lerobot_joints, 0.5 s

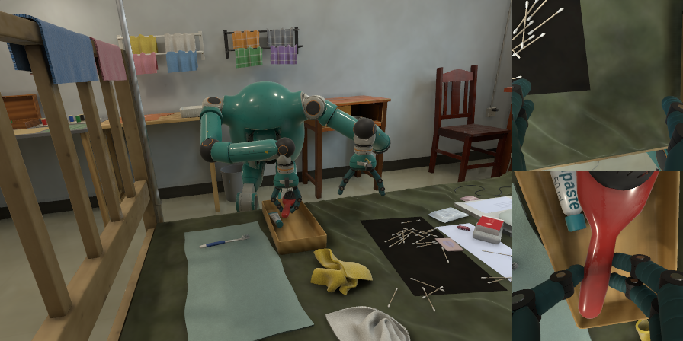R joints 107 17 -63 79 64 -96 -16, 501 113 107, 1 0 -100, -11 99 0, 22, tips 0 -21 144, 12 20 146, -12 17 146. L joints 45 64 11 117 67 -115 122, 457 388 155, 0 0 -100, 0 -100 0, 126, tips 0 75 145, 12 -74 147, -12 -74 147. Torso joints 176. Base. Camera 1486 151 597, -94 -14 -32, -12 99 -6
{"right_j1.pos": 107.5, "right_j2.pos": 16.8, "right_j3.pos": -63.5, "right_j4.pos": 78.7, "right_j5.pos": 64.2, "right_j6.pos": -96.5, "right_j7.pos": -16.0, "right_grip.pos": 18, "right_thumb_x.pos": 0.0, "right_thumb_y.pos": -21.0, "right_thumb_z.pos": 144.5, "right_index_x.pos": 11.5, "right_index_y.pos": 20.4, "right_index_z.pos": 145.7, "right_middle_x.pos": -11.5, "right_middle_y.pos": 16.5, "right_middle_z.pos": 146.0, "left_j1.pos": 44.7, "left_j2.pos": 63.8, "left_j3.pos": 11.1, "left_j4.pos": 116.7, "left_j5.pos": 67.3, "left_j6.pos": -115.2, "left_j7.pos": 121.5, "left_grip.pos": 100, "left_thumb_x.pos": 0.0, "left_thumb_y.pos": 75.1, "left_thumb_z.pos": 145.5, "left_index_x.pos": 11.5, "left_index_y.pos": -74.0, "left_index_z.pos": 146.6, "left_middle_x.pos": -11.5, "left_middle_y.pos": -74.0, "left_middle_z.pos": 146.6, "t1.pos": 175.9, "forward.pos": 0.0, "left.pos": 0.0, "turn_left.pos": 0.0}

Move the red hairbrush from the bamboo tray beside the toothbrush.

{"right_j1.pos": 105.9, "right_j2.pos": 26.1, "right_j3.pos": -60.5, "right_j4.pos": 82.1, "right_j5.pos": 66.1, "right_j6.pos": -97.3, "right_j7.pos": -12.3, "right_grip.pos": 6, "right_thumb_x.pos": 0.0, "right_thumb_y.pos": 3.0, "right_thumb_z.pos": 134.4, "right_index_x.pos": 11.5, "right_index_y.pos": 3.9, "right_index_z.pos": 139.4, "right_middle_x.pos": -11.5, "right_middle_y.pos": -4.4, "right_middle_z.pos": 137.1, "left_j1.pos": 44.7, "left_j2.pos": 63.9, "left_j3.pos": 11.2, "left_j4.pos": 116.8, "left_j5.pos": 67.4, "left_j6.pos": -115.2, "left_j7.pos": 121.6, "left_grip.pos": 100, "left_thumb_x.pos": 0.0, "left_thumb_y.pos": 75.1, "left_thumb_z.pos": 145.5, "left_index_x.pos": 11.5, "left_index_y.pos": -74.0, "left_index_z.pos": 146.6, "left_middle_x.pos": -11.5, "left_middle_y.pos": -74.0, "left_middle_z.pos": 146.6, "t1.pos": 175.2, "forward.pos": 0.0, "left.pos": 0.0, "turn_left.pos": 0.0}
